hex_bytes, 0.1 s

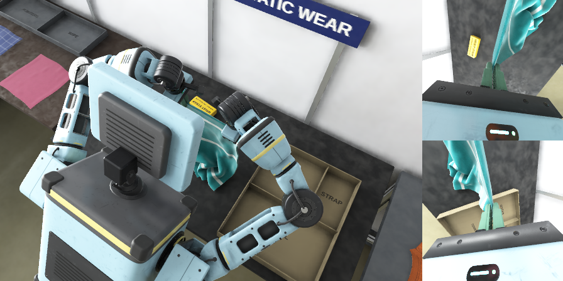R 98 903 579, 15 96 23, 53 -28 80, 4. L -88 898 707, 16 96 22, -53 27 -81, 4. Base. Camera 1184, 0 85 52, 100 0 0

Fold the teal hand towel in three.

80084E7187907FC807FFF8017BA71B877807806FFF800800800
